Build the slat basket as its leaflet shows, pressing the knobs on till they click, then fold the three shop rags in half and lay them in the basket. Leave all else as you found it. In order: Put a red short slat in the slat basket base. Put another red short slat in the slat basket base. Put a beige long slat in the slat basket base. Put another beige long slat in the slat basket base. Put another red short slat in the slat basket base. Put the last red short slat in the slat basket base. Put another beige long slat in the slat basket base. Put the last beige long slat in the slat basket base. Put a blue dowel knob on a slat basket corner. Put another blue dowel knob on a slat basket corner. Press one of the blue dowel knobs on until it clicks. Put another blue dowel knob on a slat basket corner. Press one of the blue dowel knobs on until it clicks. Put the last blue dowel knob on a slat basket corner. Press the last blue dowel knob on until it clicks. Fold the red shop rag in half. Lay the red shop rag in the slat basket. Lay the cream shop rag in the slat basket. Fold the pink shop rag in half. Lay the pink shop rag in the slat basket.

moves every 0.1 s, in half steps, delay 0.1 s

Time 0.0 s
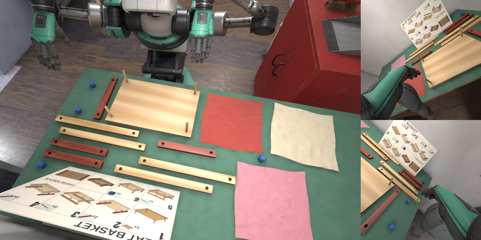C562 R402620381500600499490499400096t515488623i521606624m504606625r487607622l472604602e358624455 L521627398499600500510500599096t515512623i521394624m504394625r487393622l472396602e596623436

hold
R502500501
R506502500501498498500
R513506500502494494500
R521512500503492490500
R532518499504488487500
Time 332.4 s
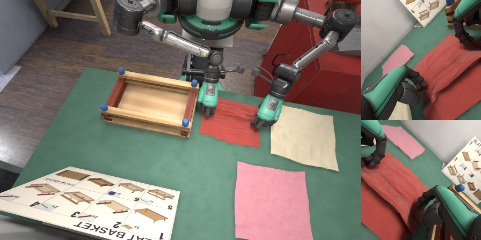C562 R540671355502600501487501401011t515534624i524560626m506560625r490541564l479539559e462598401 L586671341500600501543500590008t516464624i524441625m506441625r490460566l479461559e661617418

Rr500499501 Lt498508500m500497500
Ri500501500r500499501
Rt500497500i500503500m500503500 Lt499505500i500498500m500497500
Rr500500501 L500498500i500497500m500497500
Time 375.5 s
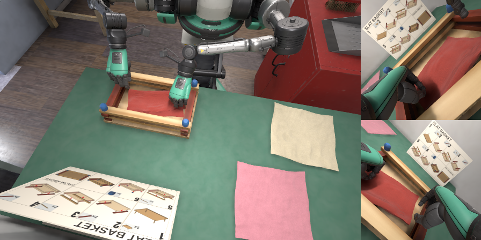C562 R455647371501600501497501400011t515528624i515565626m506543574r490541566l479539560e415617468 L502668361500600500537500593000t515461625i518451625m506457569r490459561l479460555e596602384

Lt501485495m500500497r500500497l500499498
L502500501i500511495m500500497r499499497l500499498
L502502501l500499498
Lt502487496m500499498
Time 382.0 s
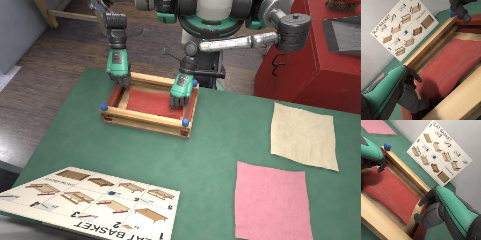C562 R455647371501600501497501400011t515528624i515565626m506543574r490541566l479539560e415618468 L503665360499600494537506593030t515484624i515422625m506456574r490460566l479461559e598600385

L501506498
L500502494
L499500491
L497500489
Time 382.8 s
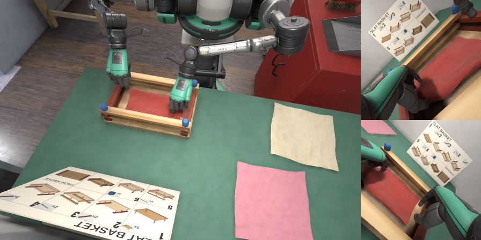C562 R455647371501600501497501400011t515528624i515565626m506543574r490541566l479539560e415618468 L503666356499600494537506593031t515485624i515422625m506456574r490460566l479461559e597602384

L499498489
L499500489
L497500489
L497500489
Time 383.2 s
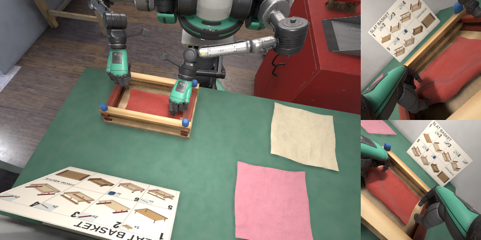C562 R455647371501600501497501400011t515528624i515565626m506543574r490541566l479539560e415618468 L502666354499600494537506593031t515485624i515422625m506456574r490460566l479461559e597603384

L497498489
L499498491
L499500496
L501500498
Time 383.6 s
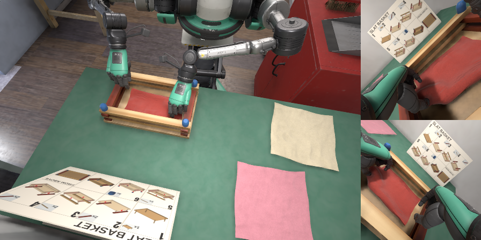C562 R455647371501600501497501400011t515528624i515565626m506543574r490541566l479539560e415618468 L502666352499600494537506593031t515485624i515422625m506456574r490460566l479461559e596603384

hold
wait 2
L500500500498500501500
L499502502494500500500
L499502502493500502500
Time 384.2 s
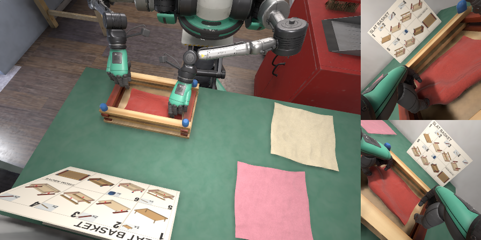C562 R455647371501600501497501400011t515528624i515565626m506543574r490541566l479539560e415618468 L502666351499600493537507593031t515485624i515422625m506456574r490460566l479461559e596603384

L501502502493500502500
L501502502493500502500
L503502505e499492502
L501502509
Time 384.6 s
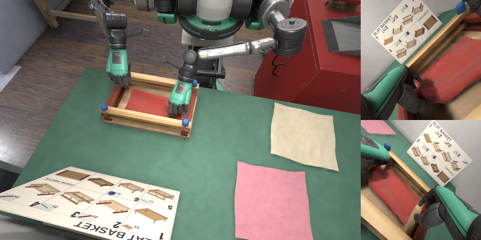C562 R455647371501600501497501400011t515528624i515565626m506543574r490541566l479539560e415618468 L502667352498599488537512592031t515485624i515422625m506456574r490460566l479461559e597603384

L503500511498500499500
L502500513
L503500511
L503500511t501502500
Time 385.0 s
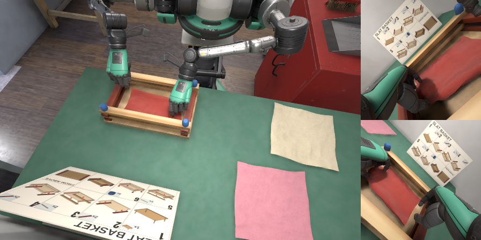C562 R455647371501600501497501400011t515528624i515565626m506543574r490541566l479539560e415617468 L502667353498599487537513592030t514484624i515422625m506456574r490460566l479461559e597602384

L503500511
L502500513t501504501i500499501
L503502511502500501500i500499500
L501502509502500499500t501504501i500498500
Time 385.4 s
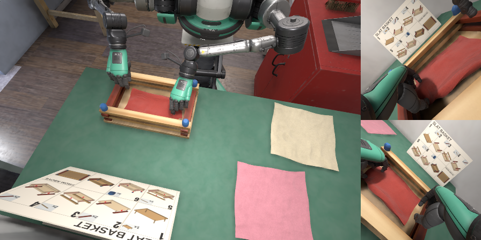C562 R455647371501600501497501400011t515528624i515565626m506543574r490541566l479539560e415617468 L503667356498599487537513592031t515484624i515422625m506456574r490460566l479461559e597602384

L502502507502500499500t501504500
L502502507504500499500t501505500i500498500
L502504507504500499500t501505500
L502502507504500499500t500505500i500498500
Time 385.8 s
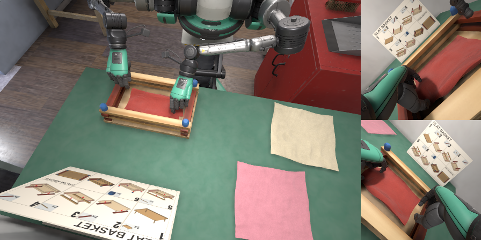C562 R455647371501600501497501400011t515528624i515565626m506543574r490541566l479539560e415617468 L503667358498599489537511592034t515487625i515420625m506456574r490460566l479461559e598602384

L502502507t500505500
L502502507502500499500
L502502507502500499500
L501502504
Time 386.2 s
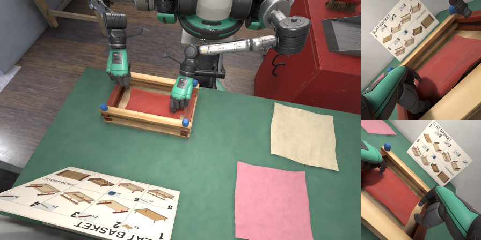C562 R455647371501600501497501400011t515528624i515565626m506543574r490541566l479539560e415617468 L503667359499600492537508593038t515490625i515418625m506456574r490460566l479461559e598602384

L499502502502500501500t500501500
Lt500496500i500505500r500499499
Lt501489499i501511499m500500497r500500497l500499498
Lt501483498i501517498l500500497
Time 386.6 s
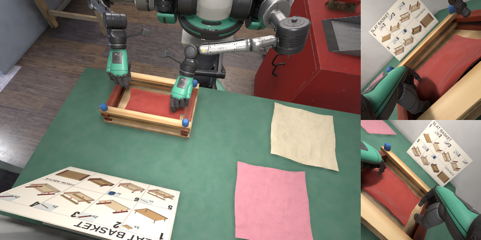C562 R455647371501600501497501400011t515528624i515565626m506543574r490541566l479539560e415617468 L503667360499600494537506593038t515490625i515419625m506456574r490460566l479461559e598602384

Lt501487499i501511499m500500497r500500497
L500500500m500500497r500500497l501500498
Lt500498500i500501500m500500497r500500497l501499498
Lm500500497r500500497l501499498
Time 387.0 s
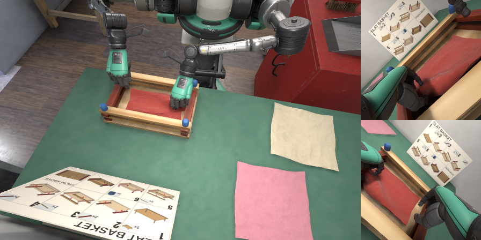C562 R455647371501600501497501400011t515528624i515565626m506543574r490541566l479539560e415617468 L503668360499600494537506593016t516476623i516433624m506456570r490460563l479461556e598602384

Li499500501m500500497r500499498l500499498
Lt499501501i499499501m500500499l500499500
Lm500500501r500499501l500500501
Li500501500m500500502l500501502
Lt500499500m500500503r500500502l500501502
hold
Lm500500502r500500502l500500501
